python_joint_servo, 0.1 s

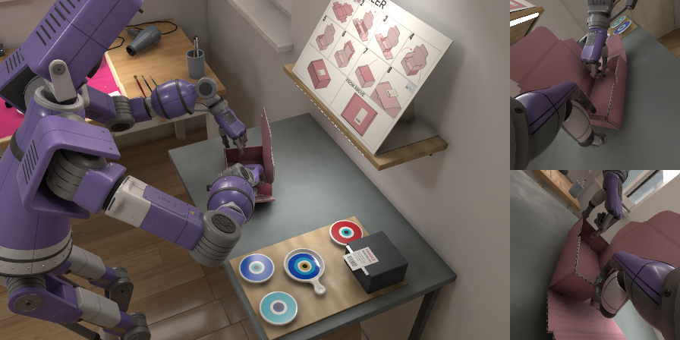R joints 79 37 -86 96 26 -34 26, 541 -33 815, 32 -1 -95, 58 79 19, 0, tips 16 42 106, 18 56 109, 6 46 60, -10 43 56. L joints 55 25 -21 84 61 -78 -54, 547 142 848, 10 0 -99, -34 94 -4, 28, tips 15 -17 124, 15 -76 125, 6 -44 74, -10 -40 66. Torso joints 450. Base. Camera 45 -1029 1891, 33 67 -66, 90 -44 0
right.servo_j([1.384, 0.641, -1.508, 1.680, 0.457, -0.595, 0.450])
right.gripper.move(0.000)
right.move_thumb(0.016, 0.042, 0.106)
right.move_index(0.018, 0.056, 0.109)
right.move_middle(0.006, 0.046, 0.060)
right.move_ring(-0.010, 0.043, 0.056)
left.servo_j([0.960, 0.430, -0.365, 1.465, 1.062, -1.359, -0.946])
left.gripper.move(0.028)
left.move_thumb(0.015, -0.017, 0.124)
left.move_index(0.015, -0.076, 0.125)
left.move_middle(0.006, -0.044, 0.074)
left.move_ring(-0.010, -0.040, 0.066)
torso.move(0.450)
base.move(0.000, 0.000, 0.000)

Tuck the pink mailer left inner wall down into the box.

right.servo_j([1.380, 0.633, -1.521, 1.648, 0.473, -0.573, 0.440])
right.move_thumb(0.021, 0.059, 0.096)
right.move_index(0.022, 0.041, 0.098)
right.move_middle(0.006, 0.045, 0.063)
right.move_ring(-0.010, 0.043, 0.057)
left.servo_j([1.026, 0.417, -0.377, 1.329, 1.181, -1.405, -1.167])
left.gripper.move(0.020)
left.move_thumb(0.015, -0.026, 0.123)
left.move_index(0.015, -0.065, 0.124)
left.move_middle(0.006, -0.044, 0.072)
left.move_ring(-0.010, -0.040, 0.064)
